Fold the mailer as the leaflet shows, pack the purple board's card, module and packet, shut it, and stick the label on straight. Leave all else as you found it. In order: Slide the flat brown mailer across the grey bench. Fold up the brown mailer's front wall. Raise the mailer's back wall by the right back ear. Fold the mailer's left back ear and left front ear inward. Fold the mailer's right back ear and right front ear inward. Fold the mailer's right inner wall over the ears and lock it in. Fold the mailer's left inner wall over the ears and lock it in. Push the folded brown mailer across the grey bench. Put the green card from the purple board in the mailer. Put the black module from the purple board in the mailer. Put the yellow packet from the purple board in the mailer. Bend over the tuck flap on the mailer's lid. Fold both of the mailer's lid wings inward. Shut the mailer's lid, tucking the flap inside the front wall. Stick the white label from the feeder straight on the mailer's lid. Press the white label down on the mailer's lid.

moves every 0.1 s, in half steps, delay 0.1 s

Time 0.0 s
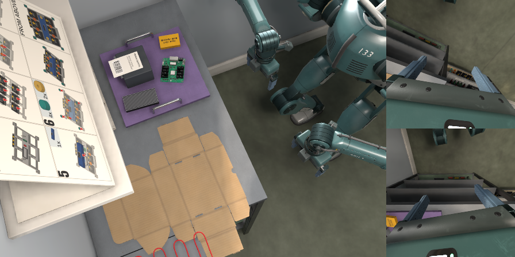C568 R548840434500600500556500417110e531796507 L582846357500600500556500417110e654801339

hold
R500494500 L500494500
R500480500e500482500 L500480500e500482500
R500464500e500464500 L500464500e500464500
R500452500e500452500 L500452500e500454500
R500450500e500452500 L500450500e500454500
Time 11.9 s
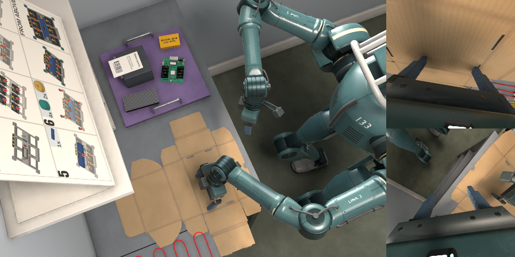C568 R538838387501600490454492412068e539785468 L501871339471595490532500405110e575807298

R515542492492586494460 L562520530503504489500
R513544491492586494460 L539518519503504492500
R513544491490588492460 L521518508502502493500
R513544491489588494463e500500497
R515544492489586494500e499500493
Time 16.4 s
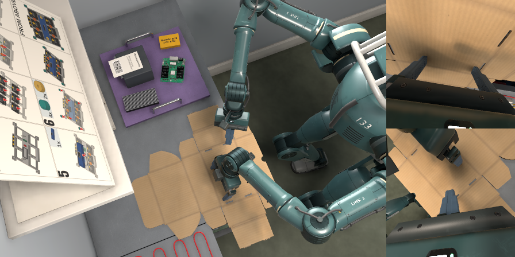C568 R517858377491588454402500519000e539788472 L511871345476597492533500406108e576806297

R485514495500500500500
R493508498
R499500501
R514488506
R528474513501502499500
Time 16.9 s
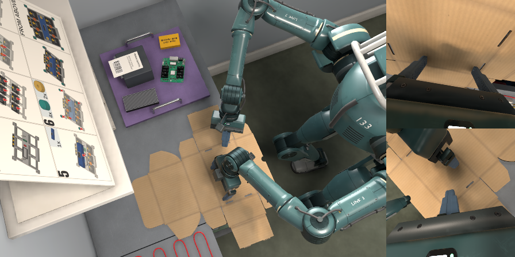C568 R516859377490588454402499519000e539788472 L511871345476597492533500406108e576806297

R519456521507512496500e518462516
R493446531513528494500e518454508
R449464536519544488500e508464488
R409494536521556481500e492482464
R388514534524560479500
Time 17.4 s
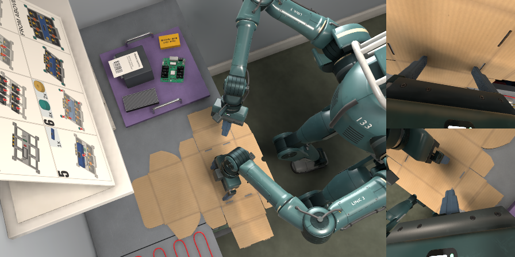C568 R510849384487594468412503547000e541780471 L511871345476597491533500406108e576806297

R386522532522558480500
R391536528522560480500
R400550523522560480500
R420560513521554484500
R440566505518546487500
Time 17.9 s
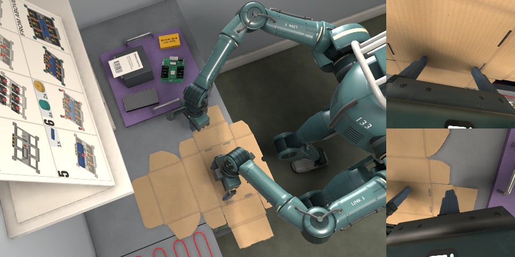C568 R485858391495600492449504586000e534787451 L511871345476597492533500406108e576806297

R456560502513536491500
R467550500509526492500
R480536499504514496500
R492530500
R497522500
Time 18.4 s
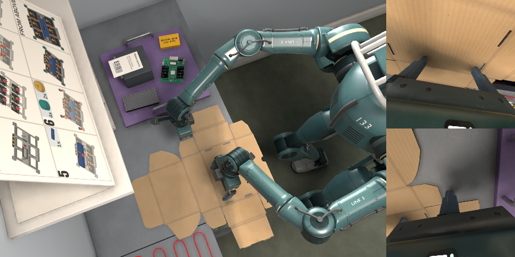C568 R478869391500600500467500594000e532796439 L511871345476597492533500406108e576806297

R497518500
R497512500
hold
hold
R506470500
R517436501499496501500
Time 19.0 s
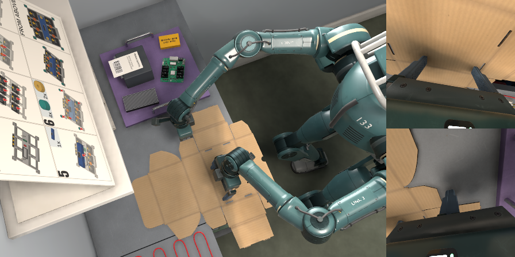C568 R478871391500600500467500594000e532796440 L511871345476597491533500406108e576806297

R544434501495488507500
R571462501492482510500e519436572
R592480500488476511500e524440578
R609488499485472513500e530450584
R622494498485468516500e528478591
